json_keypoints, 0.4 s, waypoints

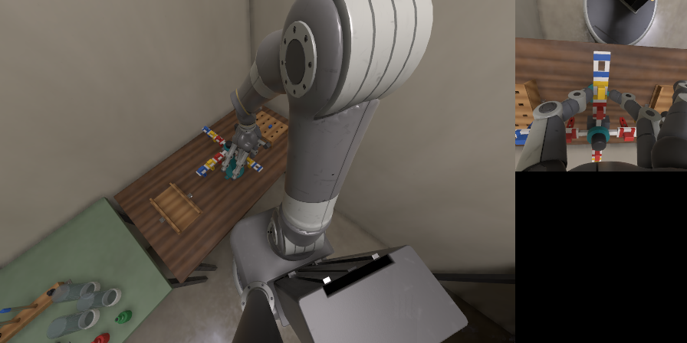R 425 13 244, -6 4 -100, -47 88 7, 27, tips 0 -26 176, 30 121 160, 0 24 178, -30 121 160. Base. Camera 3 133 869, 47 -18 -86, -36 -93 0
{"arm": {"points": [431.9, 8.1, 363.3, 435.6, -7.4, 242.1, 413.5, 33.7, 245.2], "thumb": [0.0, -25.9, 175.5], "index": [30.3, 120.9, 159.9], "middle": [0.0, 24.0, 177.8], "ring": [-30.3, 121.0, 159.9]}, "base": [0.0, 0.0, 0.000]}

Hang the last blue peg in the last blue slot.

{"arm": {"points": [464.1, -20.2, 406.2, 466.9, -37.0, 285.1, 449.9, 6.9, 287.8], "thumb": [0.0, -26.2, 175.5], "index": [30.3, 123.6, 157.6], "middle": [0.0, 24.4, 178.3], "ring": [-30.3, 124.2, 157.3]}}
